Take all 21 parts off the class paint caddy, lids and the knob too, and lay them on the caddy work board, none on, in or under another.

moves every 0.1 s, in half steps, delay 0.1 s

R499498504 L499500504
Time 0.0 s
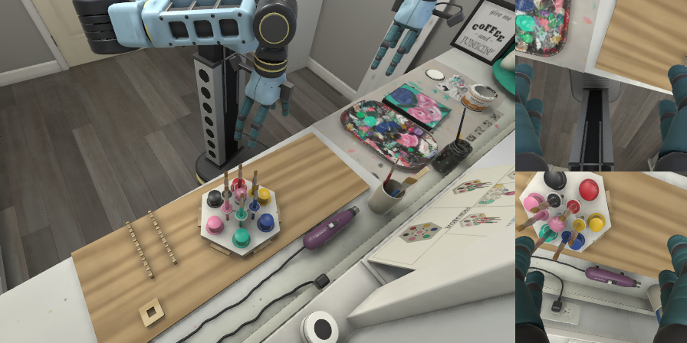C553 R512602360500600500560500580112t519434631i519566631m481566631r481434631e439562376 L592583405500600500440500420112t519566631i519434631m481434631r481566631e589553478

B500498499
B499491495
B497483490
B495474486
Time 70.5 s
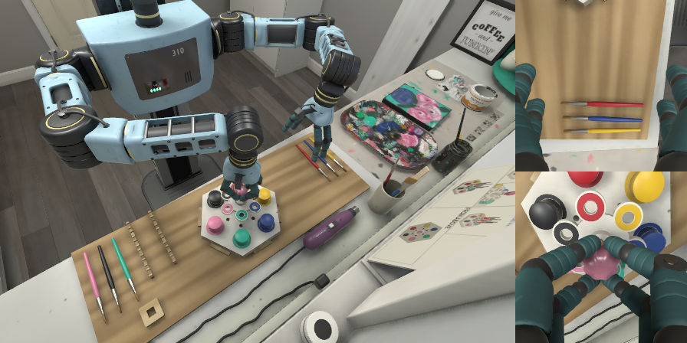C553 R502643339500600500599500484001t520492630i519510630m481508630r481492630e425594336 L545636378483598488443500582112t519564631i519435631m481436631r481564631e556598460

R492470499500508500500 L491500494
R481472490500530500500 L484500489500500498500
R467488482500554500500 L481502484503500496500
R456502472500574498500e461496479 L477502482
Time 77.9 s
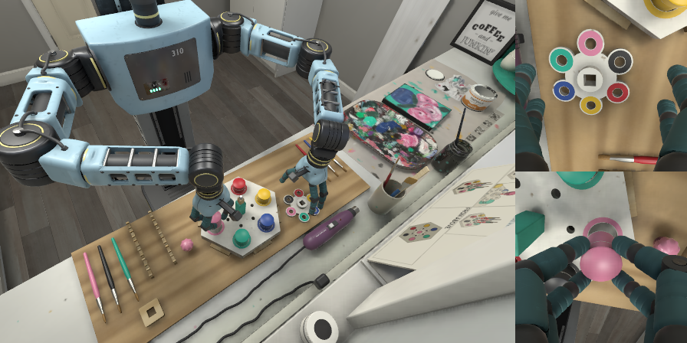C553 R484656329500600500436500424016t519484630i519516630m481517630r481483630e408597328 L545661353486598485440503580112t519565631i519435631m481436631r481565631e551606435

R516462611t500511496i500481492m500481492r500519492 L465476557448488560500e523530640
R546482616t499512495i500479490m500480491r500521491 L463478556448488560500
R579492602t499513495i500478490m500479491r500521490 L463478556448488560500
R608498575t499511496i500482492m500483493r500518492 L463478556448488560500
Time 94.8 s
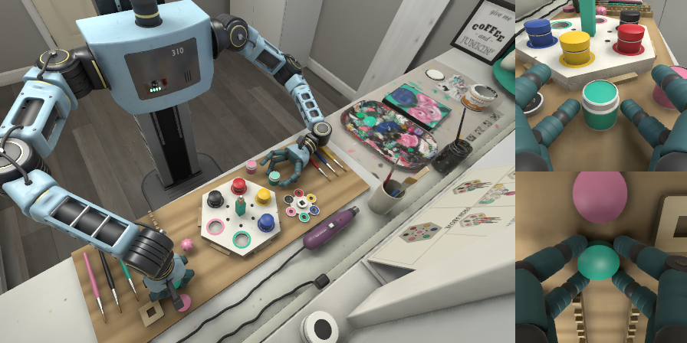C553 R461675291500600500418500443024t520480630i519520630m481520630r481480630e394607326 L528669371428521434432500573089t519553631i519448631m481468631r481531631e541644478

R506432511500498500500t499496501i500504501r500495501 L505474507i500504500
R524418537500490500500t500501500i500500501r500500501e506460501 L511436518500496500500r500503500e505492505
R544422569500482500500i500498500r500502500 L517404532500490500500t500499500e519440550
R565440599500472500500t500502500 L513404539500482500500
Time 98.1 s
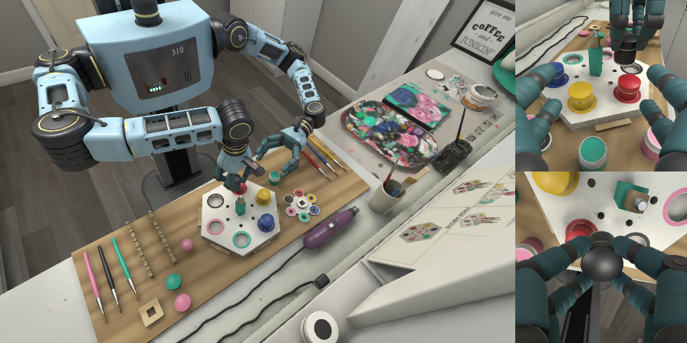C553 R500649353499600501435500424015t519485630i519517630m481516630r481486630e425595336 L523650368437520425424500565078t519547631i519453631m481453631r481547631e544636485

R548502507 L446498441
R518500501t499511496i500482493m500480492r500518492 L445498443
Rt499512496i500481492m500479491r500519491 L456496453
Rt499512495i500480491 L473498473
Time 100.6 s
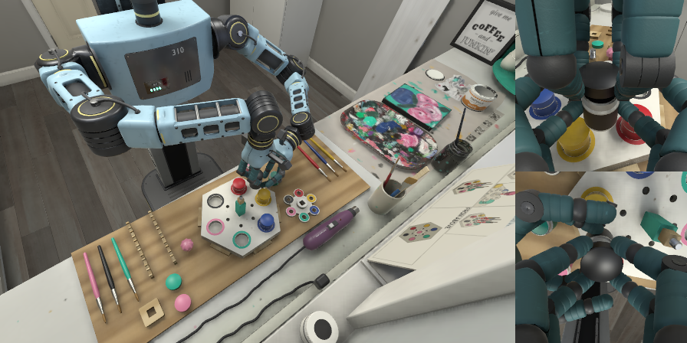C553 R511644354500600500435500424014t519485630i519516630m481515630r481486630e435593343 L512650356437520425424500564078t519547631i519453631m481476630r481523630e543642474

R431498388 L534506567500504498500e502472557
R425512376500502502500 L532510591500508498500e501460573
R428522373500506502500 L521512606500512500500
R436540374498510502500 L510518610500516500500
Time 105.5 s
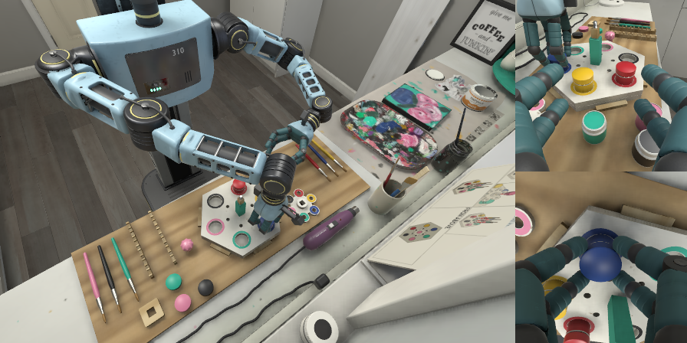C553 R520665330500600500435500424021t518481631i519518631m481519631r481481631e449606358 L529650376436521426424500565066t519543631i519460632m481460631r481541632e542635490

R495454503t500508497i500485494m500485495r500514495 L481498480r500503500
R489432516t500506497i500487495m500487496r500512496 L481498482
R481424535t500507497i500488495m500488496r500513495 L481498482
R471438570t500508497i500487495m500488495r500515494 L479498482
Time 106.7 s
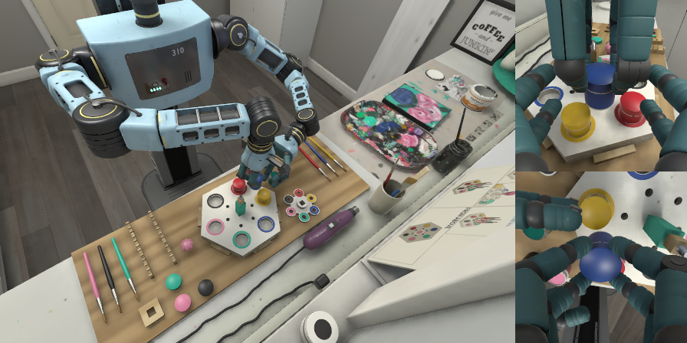C553 R511649355500600499435500424013t519485629i519515630m481515629r481483630e435595343 L515651359436521426424500565077t519547631i519453631m481453631r481547631e543643476

hold
L494498497
hold
L498498500
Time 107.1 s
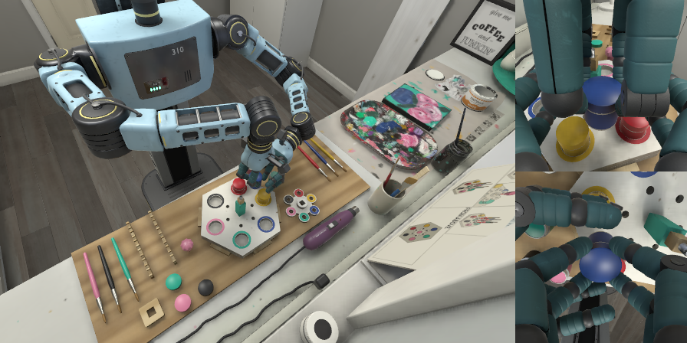C553 R511649355500600500435500424013t519485629i519514630m481515629r481483630e435595343 L512650356436521426424500565077t519547631i519453631m481453631r481547631e542644473

Lm500509500r500491500
Lm500518500r500482500
Lm500517500r500483500
Lm500518498r500482498
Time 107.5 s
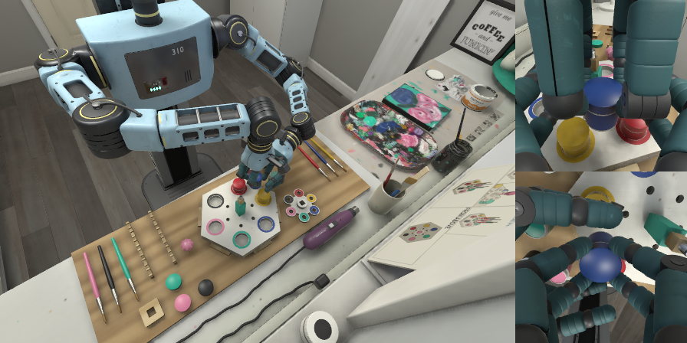C553 R511649355500600500435500424013t519485629i519514630m481515629r481483630e435595343 L512650356436521426424500565077t519547631i519453631m481460631r481540631e542644473

Lm500518496r500482496
Lm500518495r500482495
Lm500517494r500483494
Lm500517494r500483494
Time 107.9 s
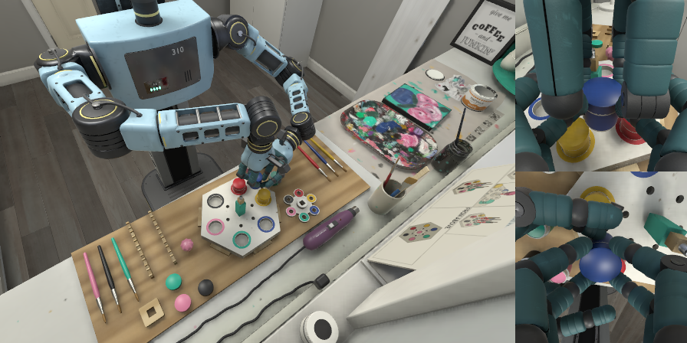C553 R511649355500600500435500424013t519485629i519514630m481515629r481483630e435595343 L512650355436521426424500565077t519547631i519453631m481478629r481524630e542644473

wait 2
R498496500
R498490500
R496480501
R494468497
R485460481 L501502504
R473462456 L506500511
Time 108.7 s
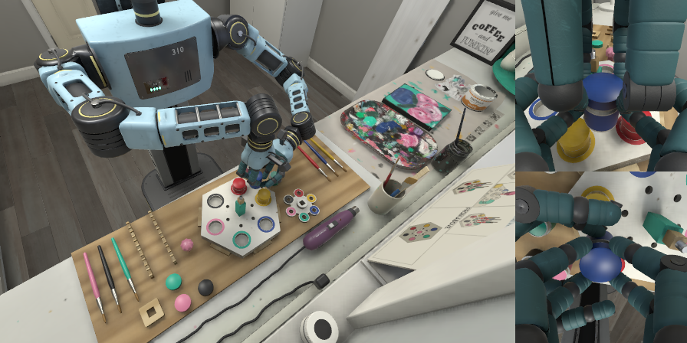C553 R511647355500600500435500424013t519485629i519514630m481515630r481484630e435594343 L512650356436521426424500565077t519547631i519453631m481478629r481524630e542644473

R453478424 L525502531
R436494397 L545506553500502500500
R426508383500502500500 L565510567500506500500
R424518382500504502500 L576512571500510500500
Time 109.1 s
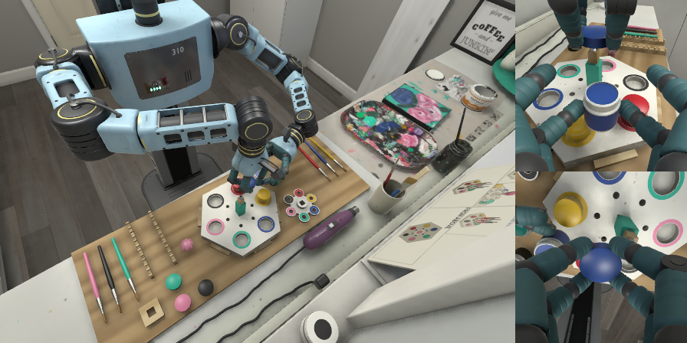C553 R505642343500600500435500424013t519485629i519514630m481515630r481484630e428592338 L516651360436521426424500565077t519547631i519453631m481478629r481524630e542642477

R425536387500510502500 L583516568500514500500
R426554393500516502500t500509497r501521490 L583518566498514500500e506488511
R425570399498522500500 L571528556498514500500e506494501
R424580405498524500500 L553538542500510500500
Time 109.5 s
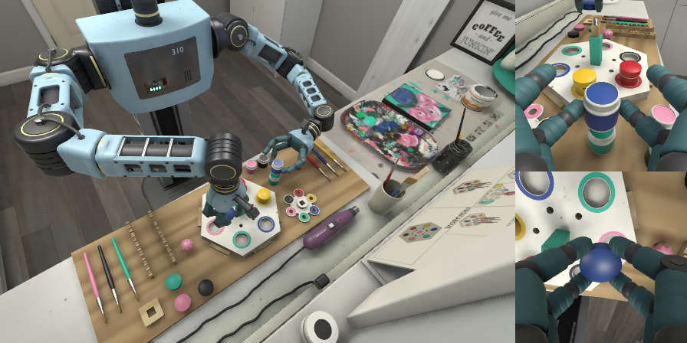C553 R492648323500600500431500427013t519485629i519515630m481515630r481484630e415596331 L531654372432521430428500570077t519547631i519453631m481478629r481524630e542640483

R427584409498526500500 L532552526
R432586416500524500500 L514560513500504500500
R445580433500518500500 L503558505
R460572454500512500500 L498548502
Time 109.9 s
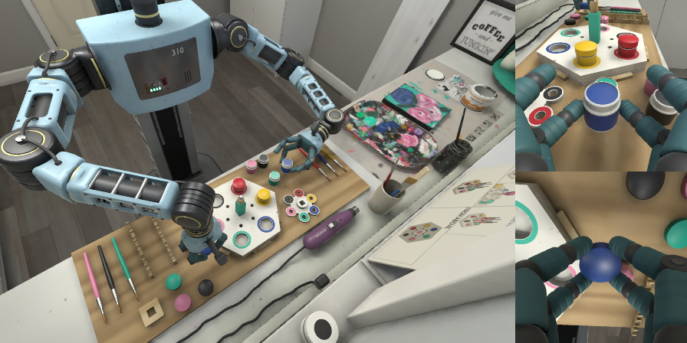C553 R479663306500600500421500438013t519485629i519515630m481515630r481484630e406602327 L538662378429521433432500573077t519547631i519453631m481478629r481524630e542641482

R476558475 L498532500
R486542489498504500500 L498518502
R492524499
hold
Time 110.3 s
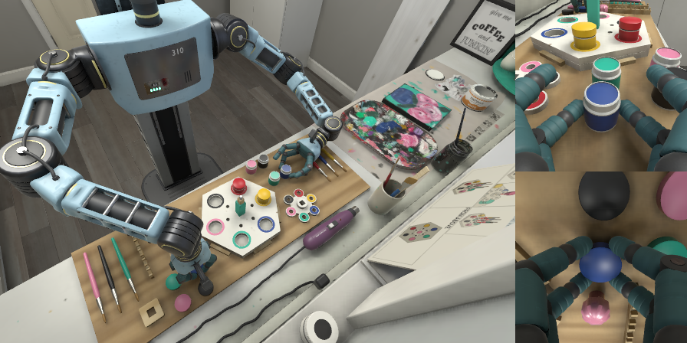C553 R474674300500600501418500443013t519485629i519515630m481515630r481484630e403607327 L538669378428520434432500574077t519547631i519453631m481478629r481524630e540644480

hold
hold
Rt499506498i501486494m501486494r501516493 Lm500513496r500488496
R500498500t500502499i500495498m500495498r500506498 Lm500504499r500496499
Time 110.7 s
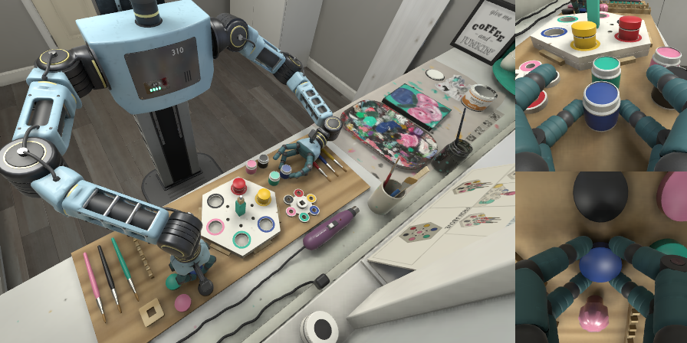C553 R474675300500600500418500443013t519485629i519514630m481515630r481484630e403608327 L538669378428520434432500573077t519547631i519453631m481478629r481524630e540644480

Rt500499500i500501500m500501500r500499500 Lt500501500i500499500m500499500r500501500
Rt500497500i500503500m500503500r500497500 L498500502t500504500i500496500m500497500r500503500
R498498502t500496500i500505500m500505500r500496500 Lt500506500i500494500m500495500r500505500
R498494502t500492501i500509501m500508501r500493501 L498496502t500507500i500493500m500475501r500525501
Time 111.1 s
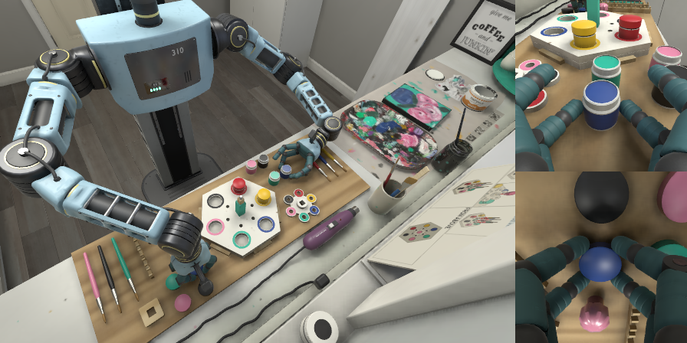C553 R474675300500600500418500443019t519482630i519517630m481517630r481481630e403608327 L538669378428521434432500573082t519549631i519451631m481475630r481526630e540644480

R498470502t500492501i500510501m500509501r500492501 L498492502t500502500i500498500m500475501r500523501
R499444508500498500500t500495501i500506501m500506501r500496501 L500484502t500498500i500502500m500481500
R500424533500494500500 L502450509500498500500m500492500
R501422563500488500500 L501416514500494500500r500503500
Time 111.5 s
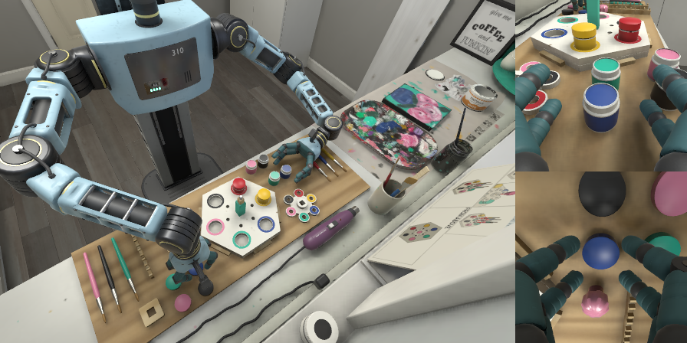C553 R474669301500600500418500443035t519474631i519526631m481526631r481474631e402606327 L538668378428521434432500573087t519552631i519449631m481452631r481548631e540644481

R502436602500480500500e480464498 L480406509500488500500t500499500
R504456631500474500500 L457420500500482500500e507450552
R508472646502472502500 L450446495500484500500
R515480649504472501500 L460468495500488502500
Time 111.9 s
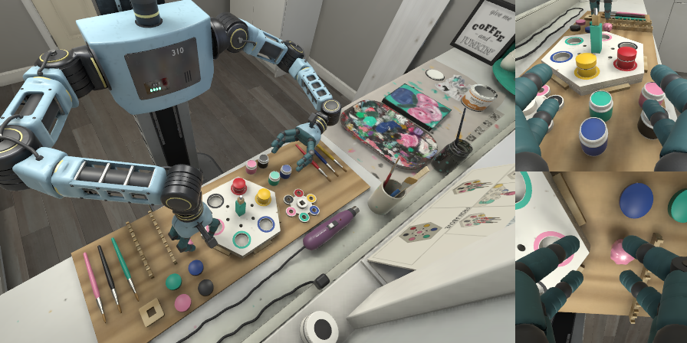C553 R475659318501600499426499433036t519474631i519526631m481526631r481474631e399600326 L535653379434521428426500568084t519551631i519450631m481450631r481550631e542636488

R535486641504478501500 L478484498
R557492631502484500500
R584500619
R598506609
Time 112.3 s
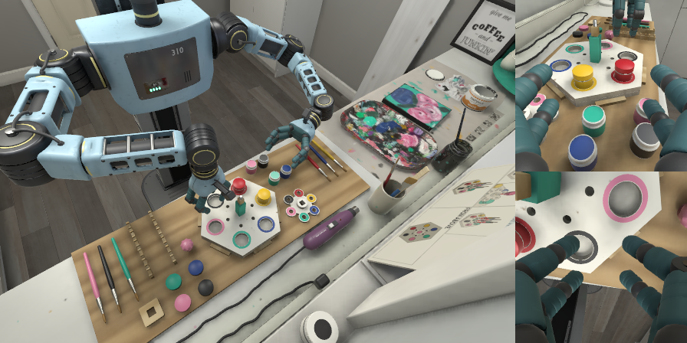C553 R482656342500600499435499424036t519474631i519526631m481526631r481474631e405598327 L531650378436521426424500565084t519551631i519450631m481450631r481550631e542633492

R593518592
R574528573
R545538545
R520540522
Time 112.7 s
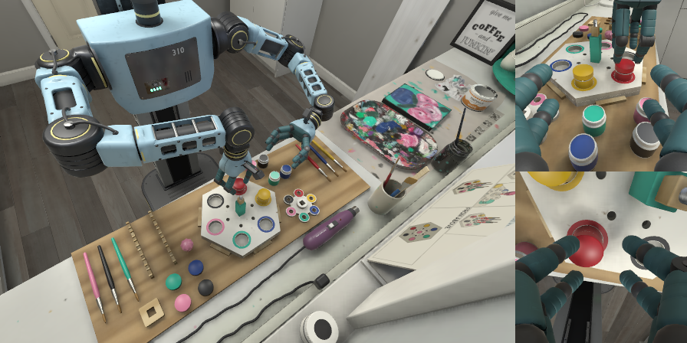C553 R498660358499600499435499424036t519474631i519526631m481526631r481474631e424599334 L532650379436521426424499565084t519551631i519450631m481450631r481550631e542633492

R505528507
R500514502
hold
hold
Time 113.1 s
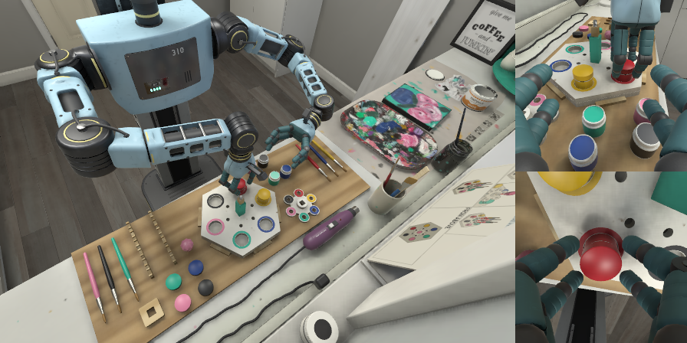C553 R500665359500600500435500424036t519474631i519526631m481526631r481474631e427602336 L531650378436521426424500565084t519551631i519450631m481450631r481550631e542633492

hold
Rt499505500i500494500m500494500r500506500 L496498499t500499500i500501500r500499500
Rt499501500i500497500m500498500r500503500 L496496499t500493501i500510501m500509501r500490501
Rt500506498i500489497m500489497r500511497 L496496497t500497500i500503500m500503500r500497500
R496498499t500504500i500495500m500495500r500505500 L496496497t500492500i500512500m500512500r500488500
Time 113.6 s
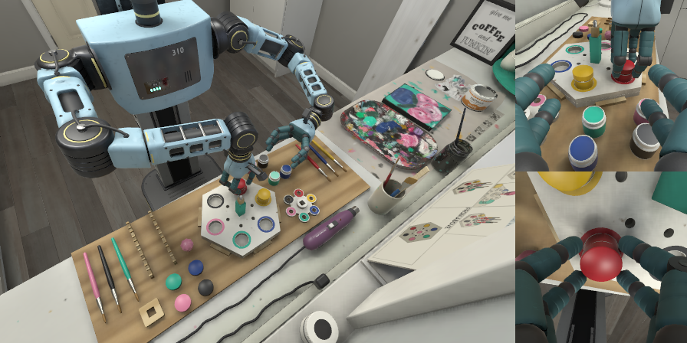C553 R500665359500600500435500424030t518477631i519523631m481523631r481478631e427602336 L531650378436521426424500565077t519547631i519454631m481454632r481546631e542633492

R496496499 L494498497t500501500i500498500m500498500r500502500
R498488500t500502501i500503501m500503501r500497501 L492498497
R498458500t500504501 L488500490500498498500
R504426499t500503499i500494498m500494498r500506498 L479502480
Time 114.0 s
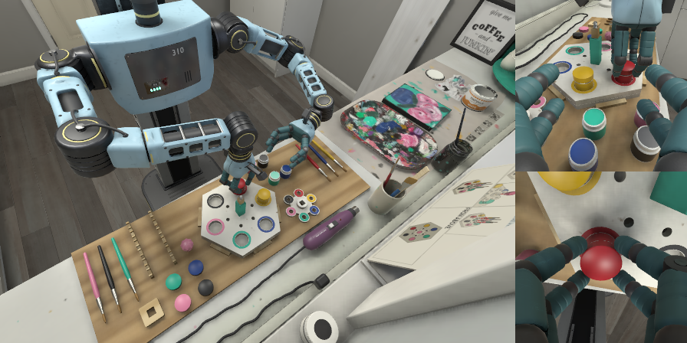C553 R500664359500600500435500424023t518481631i519520631m481520631r481480631e427602336 L531650377436521426424499565075t519546631i519455631m481454632r481545632e542633491

R533420488t500509496i500483494m500483494r500517494 L459502456
R559434478502500500500t500513494i500475490m500475490r500525490 L439500434
R563458477t500500501i500501501m500501501r500499501 L428498418
R548478482t500502501i500500501m500499501r500501501 L426498415
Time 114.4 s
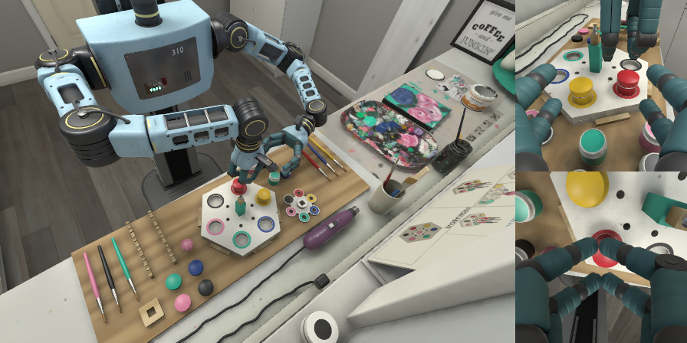C553 R506651357500600500435500424000t519491627i519504625m481506626r481494626e430597339 L523651369437521425424500565078t519547631i519453631m481453632r481546631e543637486

R526492491t500494503i500511505m500509504r500491504 L434496427
Rm500507503 L447496446
L467496468
Rt500498501
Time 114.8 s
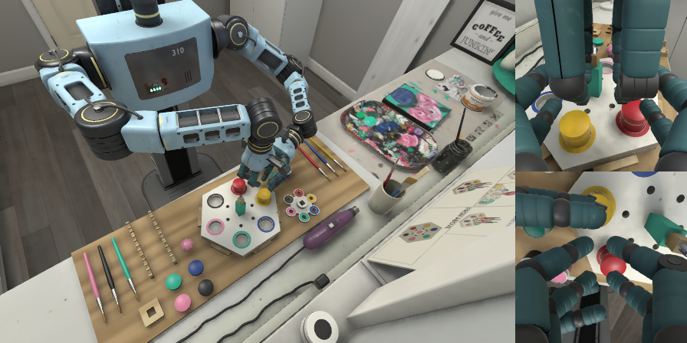C553 R511649355500600501435500424012t518486630i519514630m481514630r481487630e436596343 L513650357437521425424500565078t519547631i519453631m481453632r481547631e543643475

hold
hold
hold
Rt500494500i500507500m500506500r500493500 L504500509t500503500i500497500m500497500r500504500
Rt500490500i500511500m500510500r500489500 L516500523e503490519
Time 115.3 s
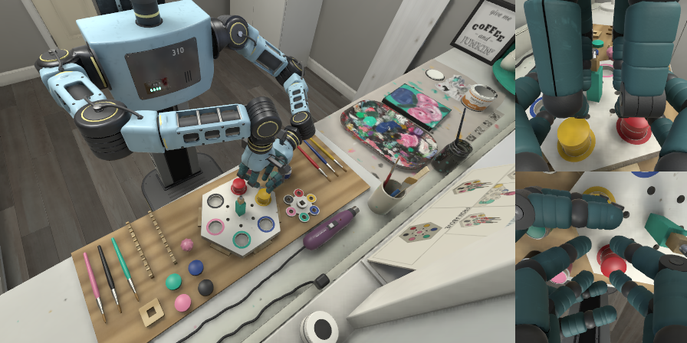C553 R511650355500600500435500424015t518484631i519515631m481516631r481485631e436596343 L512650356437521425423500564078t519547631i519453631m481453632r481547632e543644473

R498496502m500509500 L533500543e503480537
L548500560e503474551
R496496501 L556498571e499470559
R489500502 L559498576e497466558
